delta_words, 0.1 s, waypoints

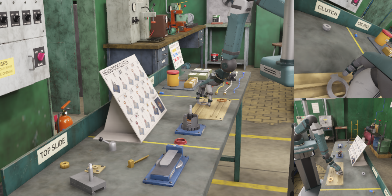R 274 524 1923, -18 98 -11, -51 0 86, 49, tips 15 3 124, 15 90 125, 7 44 74. Base. Camera 543, -1 25 97, 100 2 0

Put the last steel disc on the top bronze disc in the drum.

R right 1 tipaway 0 close 5t500505500i500495500m500499500 B500500500
